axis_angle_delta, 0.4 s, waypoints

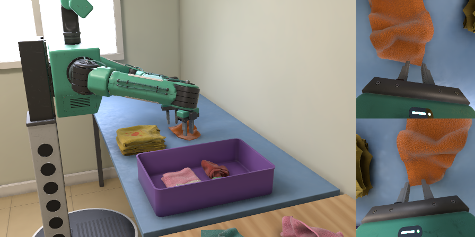R 554 -117 40, 0 0 -100, 92 40 0, 32. L 528 57 40, 0 1 -100, -99 14 0, 32. Base. Camera -58 -1732 740, 31 89 -34, 94 -33 -2

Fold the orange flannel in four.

right position: -0.1 0.2 -2.2
left position: 0.2 -0.4 -2.2
base: 0.0 0.0 0.0
